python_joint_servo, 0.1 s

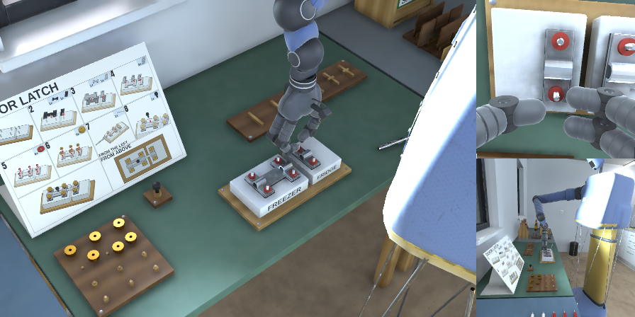R joints 79 49 -117 125 -63 -27 92, 487 -249 70, 0 1 -100, 34 94 1, 17, tips 0 -21 159, 15 19 160, -15 19 160. Torso joints 877. Base. Camera 48 766 1111, 36 -61 -71, -86 -52 1
arm.servo_j([1.372, 0.857, -2.050, 2.190, -1.103, -0.465, 1.601])
arm.gripper.move(0.017)
arm.move_thumb(0.000, -0.021, 0.159)
arm.move_index(0.015, 0.019, 0.160)
arm.move_middle(-0.015, 0.019, 0.160)
torso.move(0.877)
base.move(0.000, 0.000, 0.000)

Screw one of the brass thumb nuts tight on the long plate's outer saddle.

arm.servo_j([1.402, 0.822, -2.030, 2.202, -1.146, -0.434, 1.627])
arm.gripper.move(0.025)
arm.move_thumb(0.000, -0.024, 0.159)
arm.move_index(0.015, 0.023, 0.160)
arm.move_middle(-0.015, 0.023, 0.160)
